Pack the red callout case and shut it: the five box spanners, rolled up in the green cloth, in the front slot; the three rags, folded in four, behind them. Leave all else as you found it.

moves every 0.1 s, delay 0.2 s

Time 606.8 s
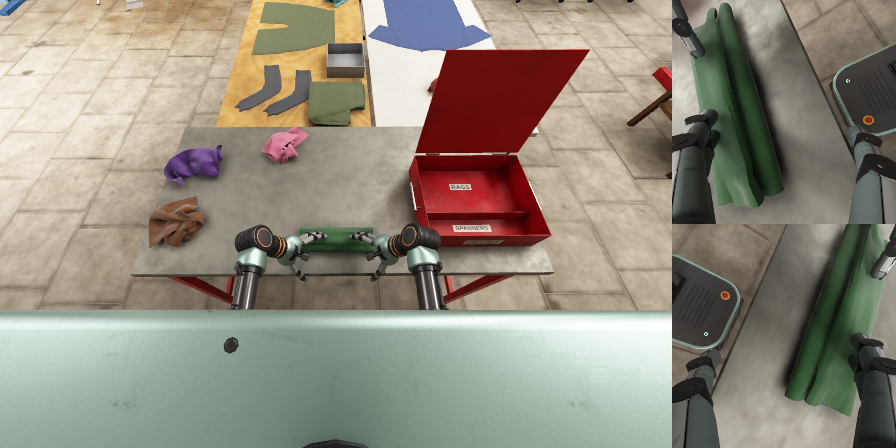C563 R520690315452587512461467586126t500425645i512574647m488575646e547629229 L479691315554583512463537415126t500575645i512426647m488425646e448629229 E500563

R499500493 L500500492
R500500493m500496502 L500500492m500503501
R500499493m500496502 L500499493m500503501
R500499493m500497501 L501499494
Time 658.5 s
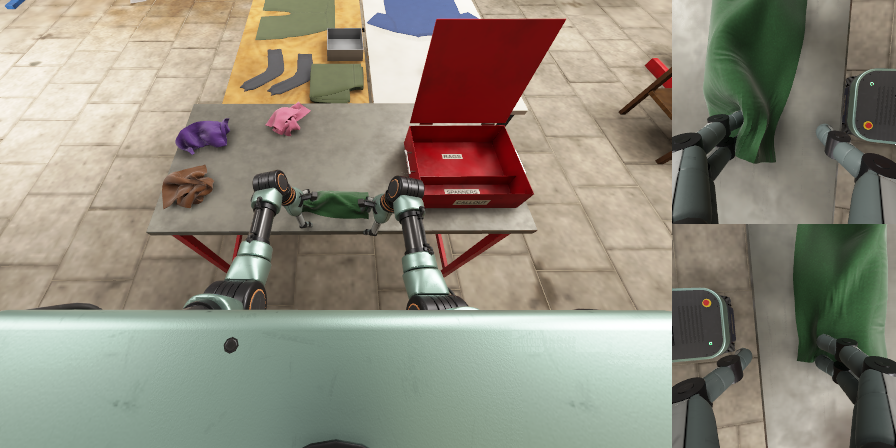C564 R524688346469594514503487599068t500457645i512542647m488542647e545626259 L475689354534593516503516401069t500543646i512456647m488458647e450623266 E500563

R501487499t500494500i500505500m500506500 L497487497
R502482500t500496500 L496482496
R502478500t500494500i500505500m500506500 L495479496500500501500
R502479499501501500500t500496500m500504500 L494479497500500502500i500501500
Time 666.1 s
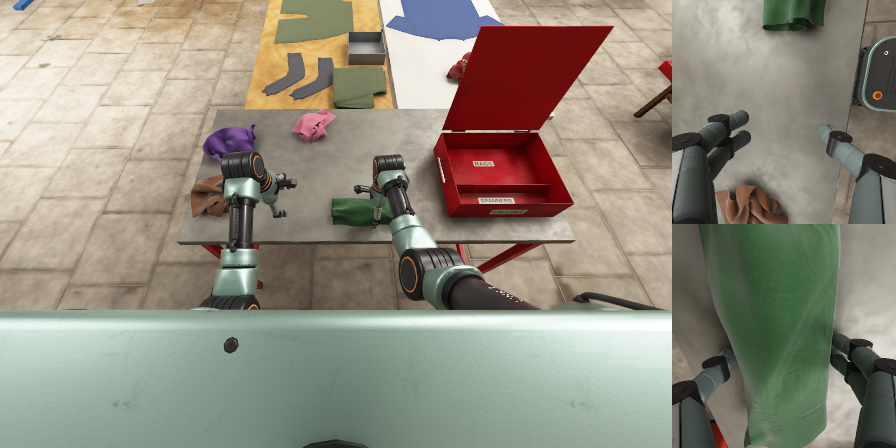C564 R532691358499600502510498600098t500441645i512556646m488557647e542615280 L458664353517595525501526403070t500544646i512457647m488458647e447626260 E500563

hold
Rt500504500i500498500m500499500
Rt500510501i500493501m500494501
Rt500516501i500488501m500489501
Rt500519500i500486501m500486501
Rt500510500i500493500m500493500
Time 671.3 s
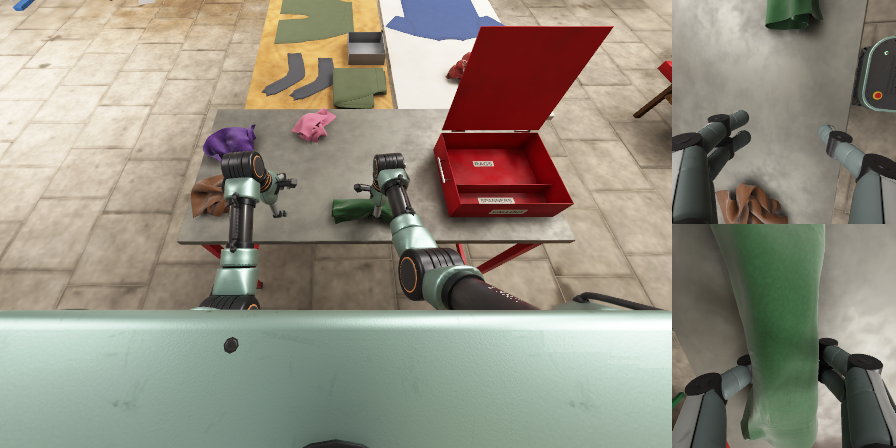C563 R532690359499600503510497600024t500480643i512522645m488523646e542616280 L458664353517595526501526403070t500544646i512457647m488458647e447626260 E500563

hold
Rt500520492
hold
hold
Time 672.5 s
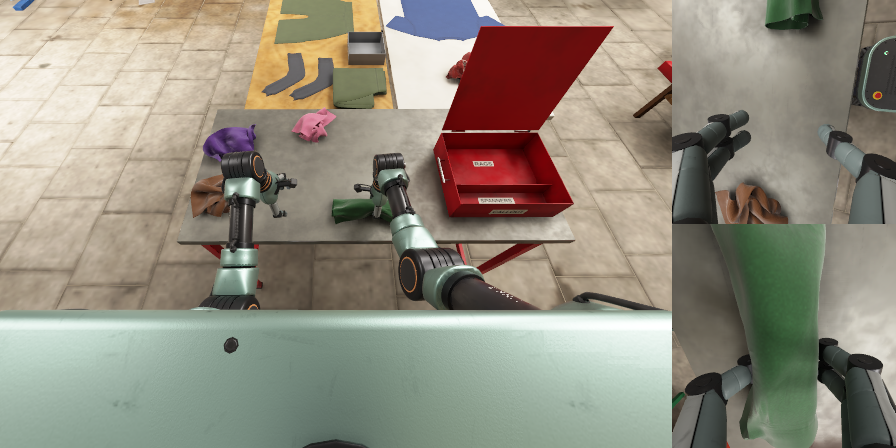C564 R532690359499600503510498600024t500481643i512522645m488523646e542616280 L458664353517595526501526403070t500544646i512457647m488458647e447626260 E500563

R500494498m500481494
R500491498i500482494
R500490498t500517492i500483494m500482494
R500489499500500501500t500514494i500485495m500486495
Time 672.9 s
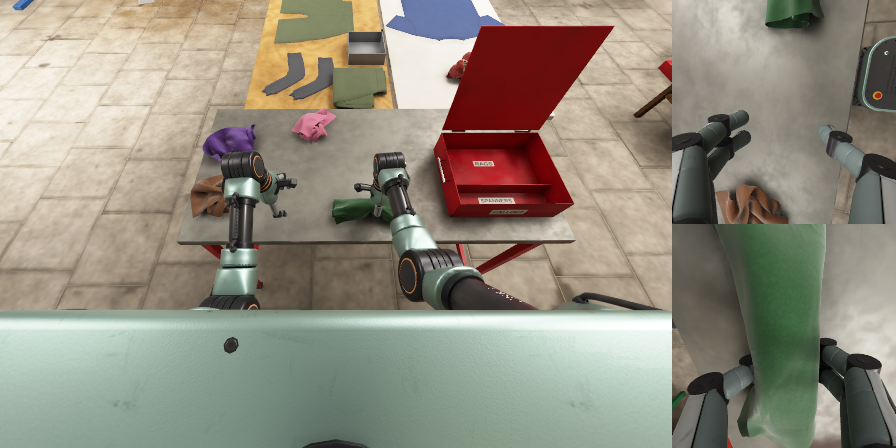C564 R532688358499600502510498600013t500487642i512518645m488518645e541616279 L458664353517595525501526403070t500544646i512457647m488458647e447626260 E500563

R501489500t500509497i500489497m500491497
R501490500500500501500t500506499i500492498m500494499
R500489500
R500490500501500501500t500508497i500490497m500492498
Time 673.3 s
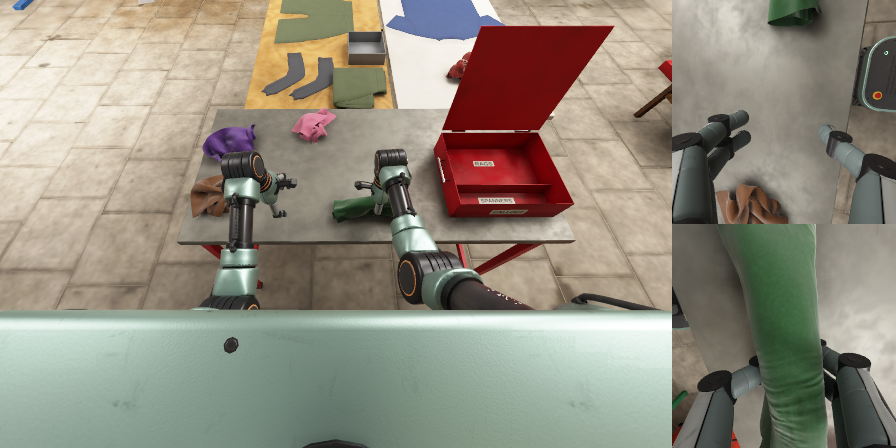C564 R532685358498600501510499600000t500494640i512510644m488509643e542616278 L458664353517595525501526403070t500544646i512457647m488458647e447626259 E500563

R500493499t500510496i500489496m500491497
Rt500511495i500488495m500490496
R500496499t500513494i500487495m500489496
Ri500486494
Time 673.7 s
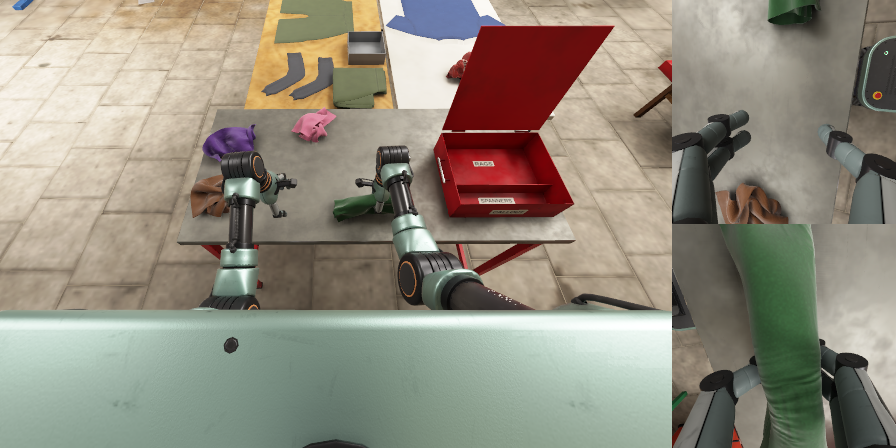C564 R532683358497600502509498600000t500494641i512510645m488508644e541617278 L458664353517595525501526403070t500544646i512457647m488458647e447626259 E500563

Rt500514493i500485494m500488495
Rt500515492i500484493m500487494
Rt500516492m500486494
Ri500484493
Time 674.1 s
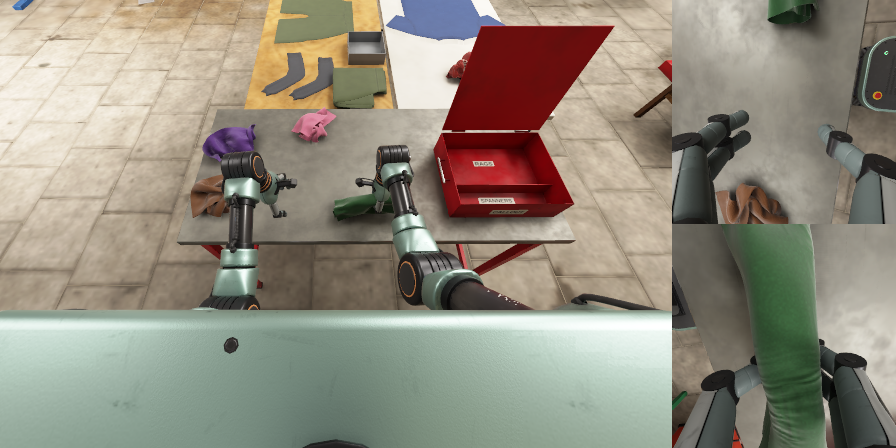C564 R532682358497600502509498600000t500494642i512510645m488508644e541617278 L458664352517595525501526403070t500544646i512457647m488458647e447626259 E500563

hold
Rt500516491i500483492
Rm500485493
R500497498500500501500
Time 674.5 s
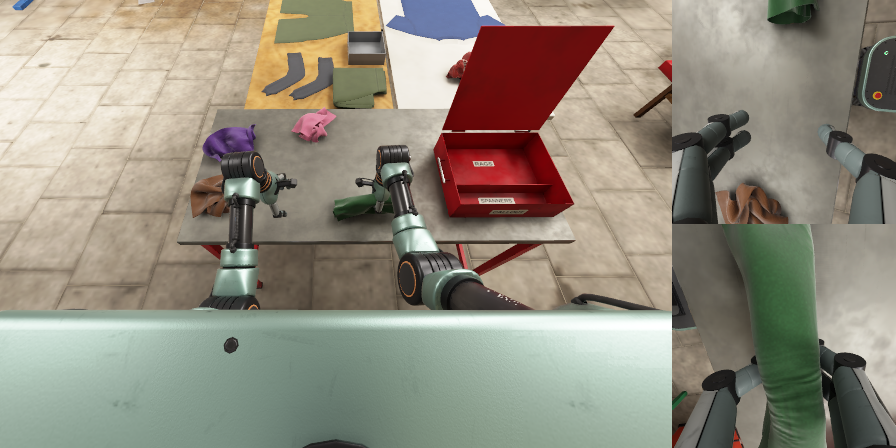C564 R532682358497600502509498600000t500494642i512510645m488508645e541617278 L458664353517595525501526403070t500544646i512457647m488458647e447626259 E500563

R500496498
R501494499500500502500
R502492499500499502500
R502490499500499503500
R501490499500499503500
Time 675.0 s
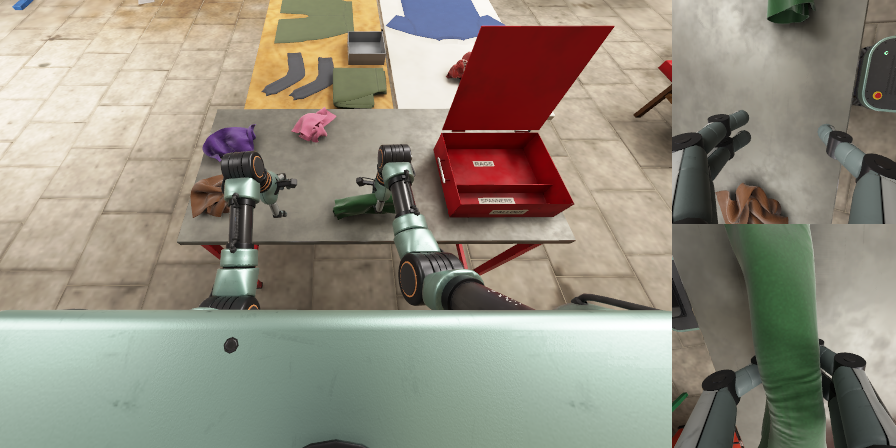C564 R533681358495600502509499600000t500494642i512510645m488508644e542617278 L458664352517595525501526403070t500544646i512457647m488458647e447626259 E500563

R502490499499499503500
R502490499499499503500
R502490499500499503500
R501491499500499503500
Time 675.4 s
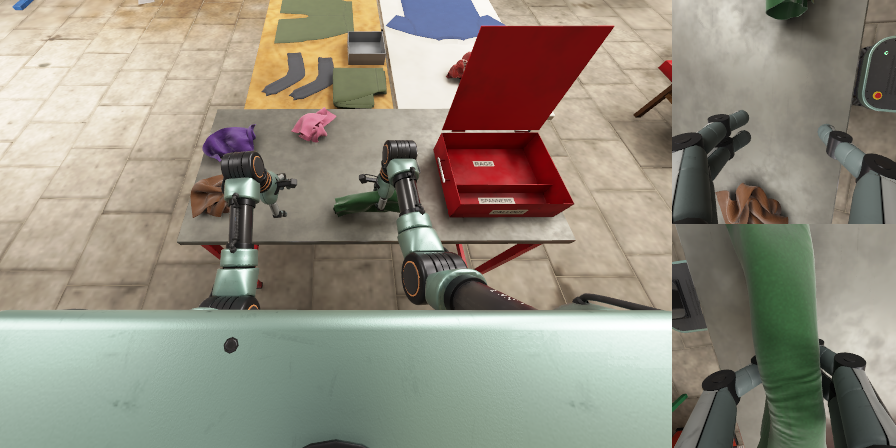C564 R533678358491600500507500600000t500494642i512510645m488507644e544617278 L458664353517595525501526403070t500544646i512457647m488458647e447626259 E500563

R501492499500499502500
R501492499500499502500
hold
hold
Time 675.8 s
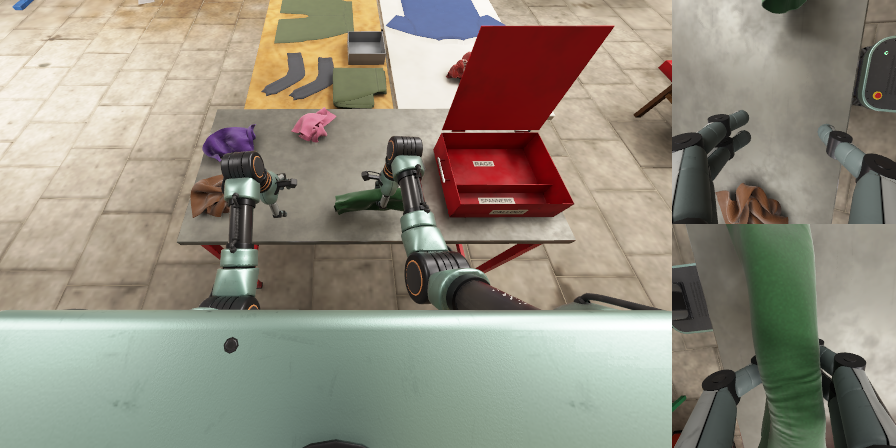C564 R533675358488599500506501600000t500494642i512510645m488507644e545617278 L457664352517595525501526403070t500544646i512457647m488458647e447626259 E500563

R500497499
hold
hold
hold
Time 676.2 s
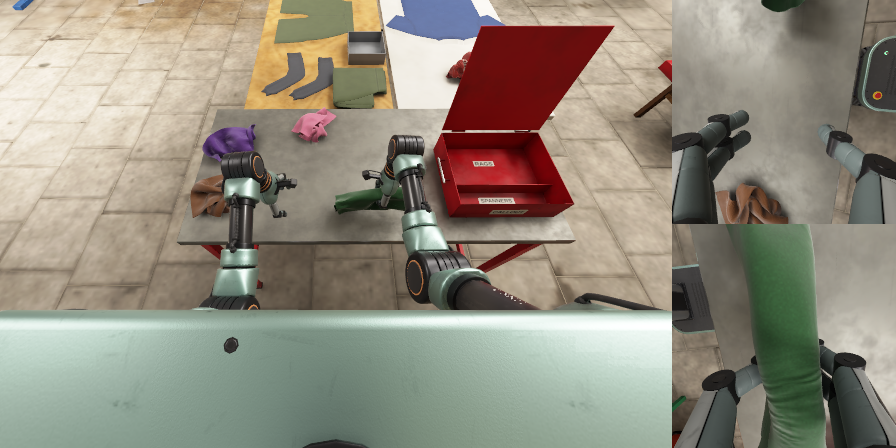C564 R534675358488599500506501600000t500494642i512510645m488507644e545617278 L457664352517595525501526403070t500544646i512457647m488458647e447626259 E500563

hold
R501492498
R502487498
R504481499
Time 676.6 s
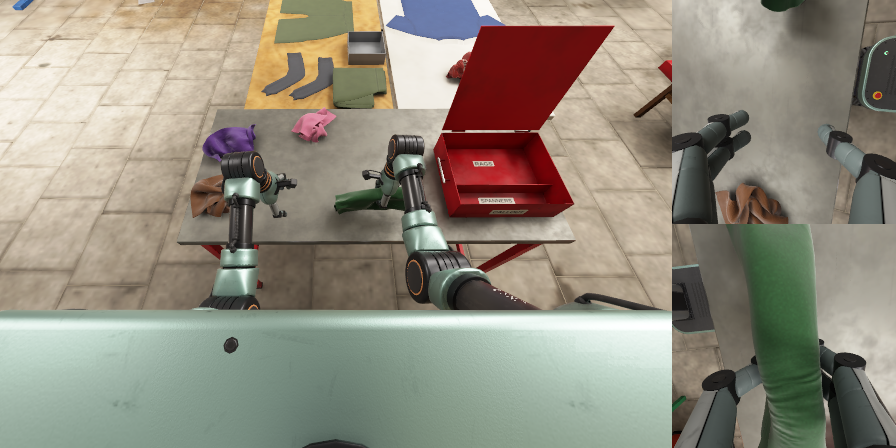C564 R534674358488599500506501600000t500494642i512510645m488507644e545617278 L457664352517595525501526403070t500544646i512457647m488458647e447626259 E500563

R506477499
R508477500
R509479500
R510480500501499501500
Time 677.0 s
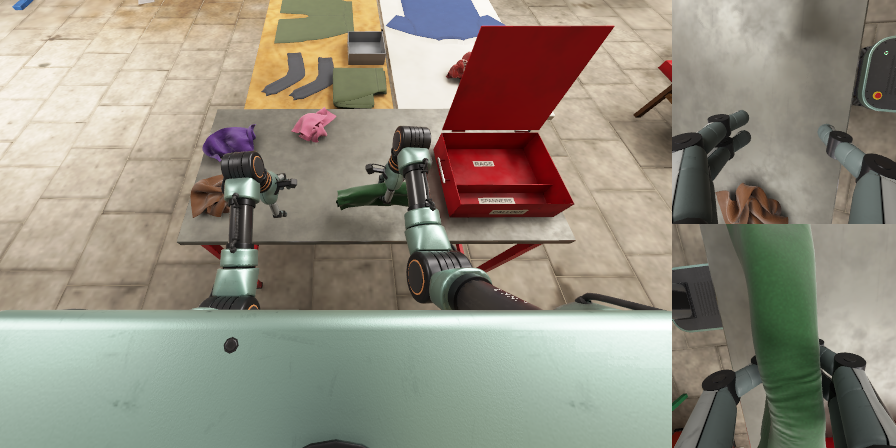C564 R536667358488599500506501600000t500494642i512510645m488507644e546617279 L458664352517595525501526403070t500544646i512457647m488458647e447626259 E500563

R512482500502498501500
R515483500502497500500
R517484501502497500500
R516486501501498500500
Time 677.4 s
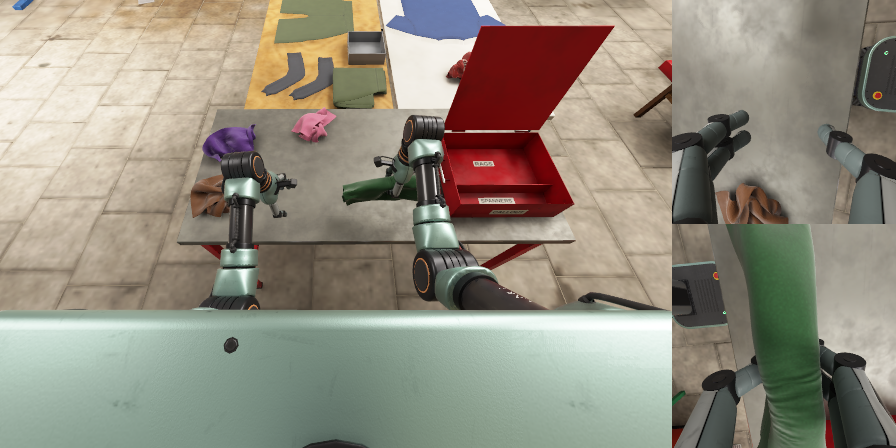C564 R542659359488599502503499600000t500494642i512510645m488507644e550617279 L458664352517595525501526403070t500544646i512457647m488458647e447626259 E500563

R515489502501498500500
R512491502
R509493500501499500500
R505495499
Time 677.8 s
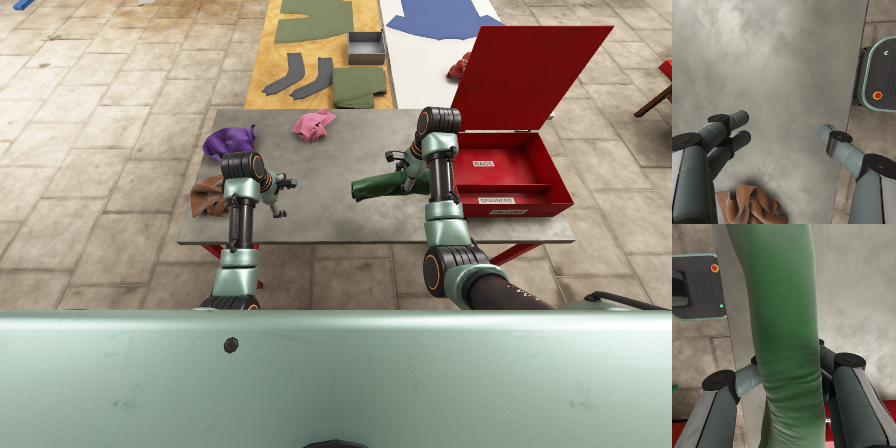C564 R548656360488599503500497600000t500494642i512510645m488507644e555616281 L457664352517595525501526403070t500544646i512457647m488458647e447626259 E500563

Rt500517491
hold
hold
Ri500483492
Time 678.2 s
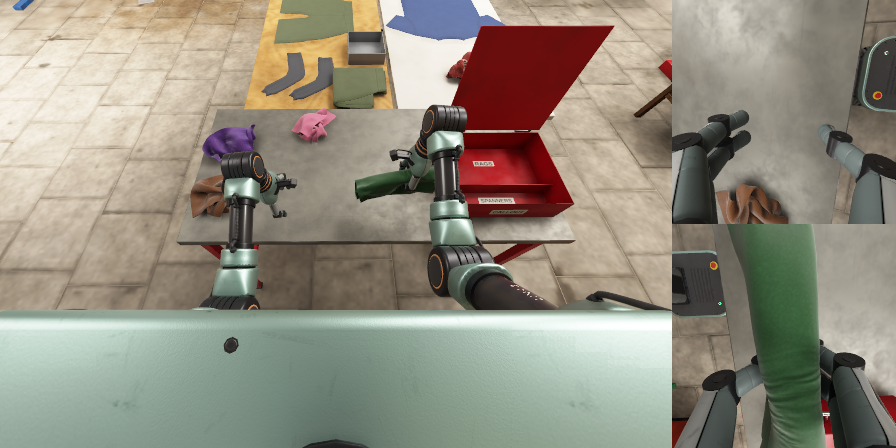C564 R549655360488599503500497600000t500495642i512510646m488507645e556616281 L457664352517595525501526403070t500544646i512457647m488458647e447626259 E500563

R499497499
hold
R499497499m500485493
hold
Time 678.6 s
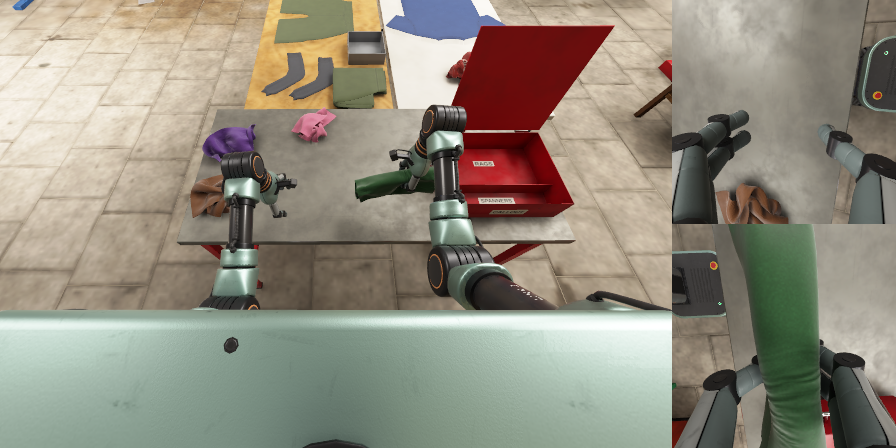C564 R549655360488599503500497600000t500495642i512510646m488507645e556616281 L457664352517595525501526403070t500544646i512457647m488458647e447626259 E500563

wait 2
B500499500
B501490500
B502475500
B503460500
B503450500
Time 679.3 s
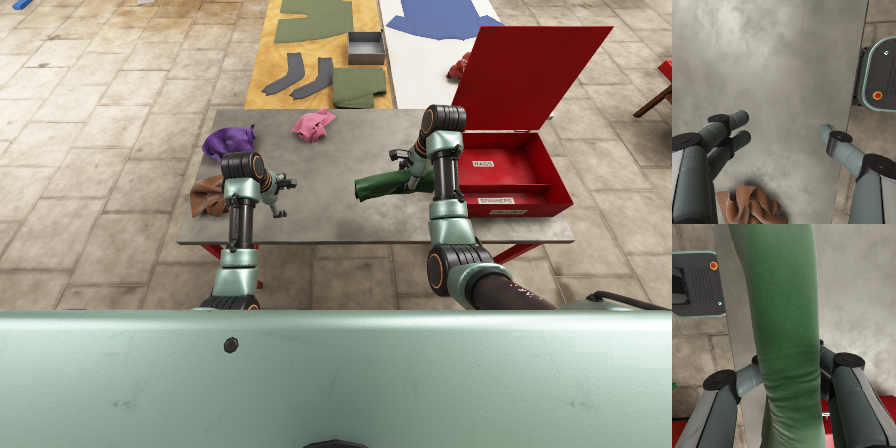C564 R550655361489599503500497600000t500495642i512510646m488508645e560616281 L458665353518595525501526403070t500544646i512457647m488458647e451626260 E500563

B503446500
B503449500
B503457500
B502472500
